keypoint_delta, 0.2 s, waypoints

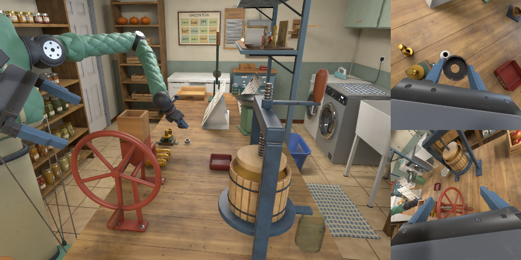R -251 165 448, 72 59 36, 12 41 -90, 110. L -74 500 1261, 46 80 40, 65 1 -76, 55. Base. Camera 650, 0 39 92, 100 1 0

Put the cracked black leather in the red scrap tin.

R499500500500499500500499500 L537502480500500470537501471 B500500500
